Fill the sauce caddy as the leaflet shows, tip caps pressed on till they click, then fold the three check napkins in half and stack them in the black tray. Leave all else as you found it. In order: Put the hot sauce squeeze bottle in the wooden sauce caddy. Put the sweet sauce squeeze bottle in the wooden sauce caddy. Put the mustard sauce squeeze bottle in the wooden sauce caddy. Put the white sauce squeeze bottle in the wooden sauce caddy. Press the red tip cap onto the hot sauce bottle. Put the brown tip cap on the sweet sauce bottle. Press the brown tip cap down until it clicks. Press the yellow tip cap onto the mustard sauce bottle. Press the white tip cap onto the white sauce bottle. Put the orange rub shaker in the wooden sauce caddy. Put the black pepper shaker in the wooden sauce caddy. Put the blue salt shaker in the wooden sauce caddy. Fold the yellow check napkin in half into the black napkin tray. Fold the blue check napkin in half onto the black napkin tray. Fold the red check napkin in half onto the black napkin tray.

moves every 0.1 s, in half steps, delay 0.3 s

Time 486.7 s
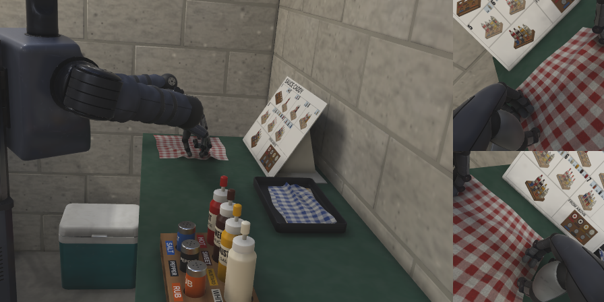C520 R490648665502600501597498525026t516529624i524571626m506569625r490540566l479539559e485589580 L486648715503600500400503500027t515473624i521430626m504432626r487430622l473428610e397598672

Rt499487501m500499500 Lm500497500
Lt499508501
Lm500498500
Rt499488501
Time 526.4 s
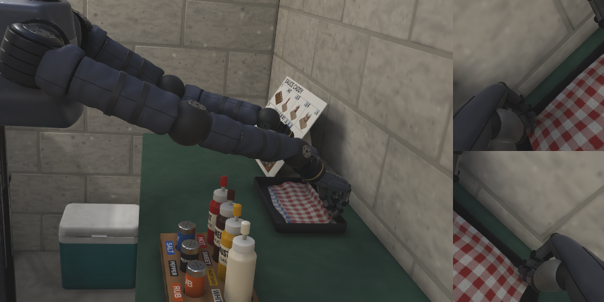C520 R587641553518598505594482530000t515543624i523549625m505550627r490543556l478542551e490574503 L579641605519598503402519504000t515457623i520444626m504446625r488450621l472448609e469586626

Rt498485500i500508498m500513499r500498507l500499503 Lt500513501i500492499m500493500l500493500
Ri500510499r500499505 Lt500507501i500496500m500497500r500494500l500495500
Rt500497500i500505500m500503500l500500502
Ri500503501m500499501
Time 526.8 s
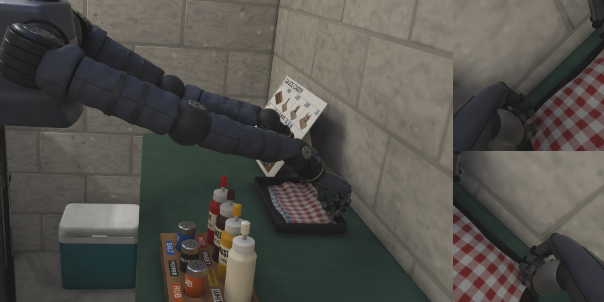C520 R587641553518598505594482530007t515536624i524557626m506559625r490541563l478540556e490574503 L579641605519598503402519504012t515466624i521439626m504439625r488440621l472438609e469586625

Rt500498501i500503501m500502501 L500498500t500502500i500497500m500497500r500497500l500497500
R500496500m500502500l501500501 L500496500
R500492500t500495500i500505500m500505500 L500492500t500505500i500495500m500495500r500495500l500495500
R498488499 L497488500m500496500
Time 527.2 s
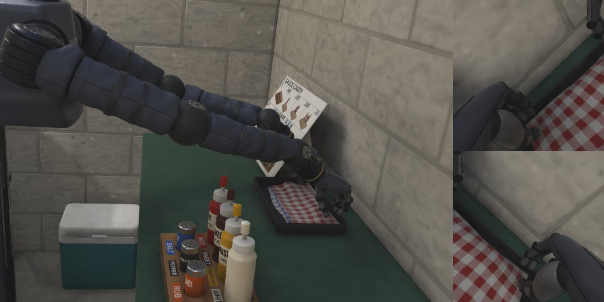C520 R587641553518598505594482530019t515529624i524564625m506564625r490540566l478540558e490574503 L579641605519598503402519504019t515470625i521436626m504437625r488436621l472434609e469586625

R496484499t500495500i500506500m500506500l500499501 L496484499t500506500i500495500m500494500r500494500l500494500
R496480499m500504500 L496482499m500496500
R494478498t500494500i500506500m500505500e507484475 L494480498t500506500i500494500m500495500r500494500l500494500
R492476497 L493476499
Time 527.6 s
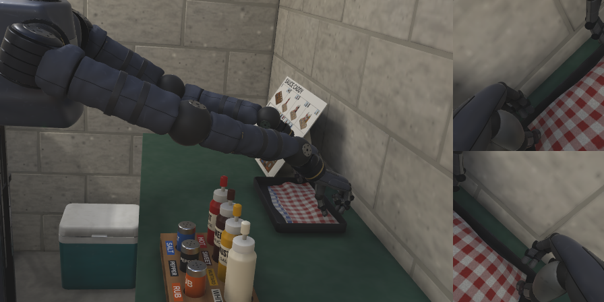C520 R587640553518598505594482530029t515525624i524569626m506569626r490540566l479540559e491574502 L578639605519598503402519504029t515475625i521431626m504431625r488431621l472429609e469586626

R488474499t500494500i500505500m500506500 L487474500t500506500i500494500m500494500r500495500l500495500e496494528
R484470498i500504500m500504500 L484470498m500496500e495494529
R486474499 L486474499e494498521
Le497500508
